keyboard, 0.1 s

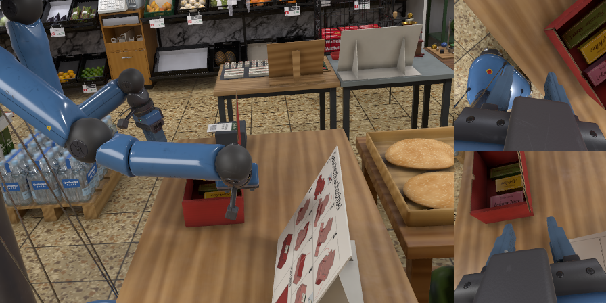R -25 564 1059, 1 64 77, 100 0 -1, 50. L -269 581 1396, 21 97 8, 63 -7 -77, 49. Base. Camera 1538, -4 41 91, 100 10 0

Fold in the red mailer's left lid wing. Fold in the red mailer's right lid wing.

B 0 1 -0.1
